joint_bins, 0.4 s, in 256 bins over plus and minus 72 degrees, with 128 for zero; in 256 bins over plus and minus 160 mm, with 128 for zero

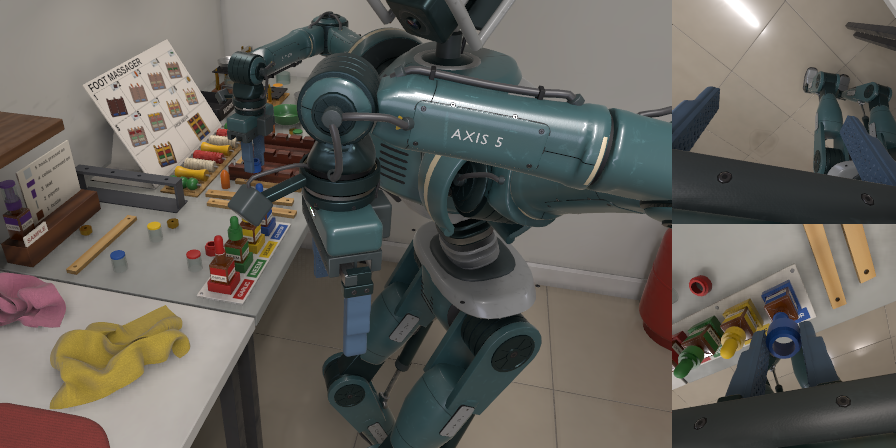R joints 82 88 -83 135 -90 90 -92, 301 -333 170, 0 0 -100, -65 -76 0, 29. L joints 16 119 5 114 125 -97 24, 304 396 373, 0 0 -100, 0 -100 0, 110. Torso joints 405. Base. Camera 423 839 753, -21 -82 -53, -97 25 1

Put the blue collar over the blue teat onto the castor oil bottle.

126 127 127 129 126 126 130 57 128 128 128 128 128 128 128 255 128 128 128 128
